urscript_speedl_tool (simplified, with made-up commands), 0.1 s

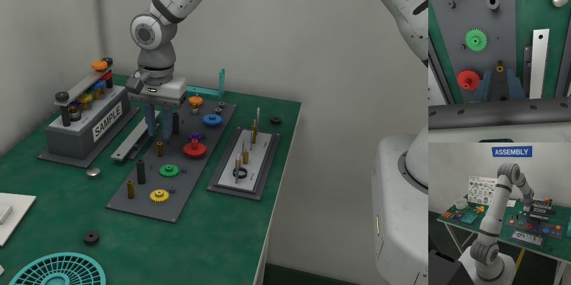R -101 503 825, 1 100 0, -96 1 28, 24. Base. Camera 568, 2 54 84, 100 -3 0

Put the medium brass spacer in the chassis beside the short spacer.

speedl(in_tool([-0.004, 0.002, 0.018, 0.00, 0.00, 0.00]), a=5)
rq_move(200)
set_base([0.000, 0.000, 0.00])
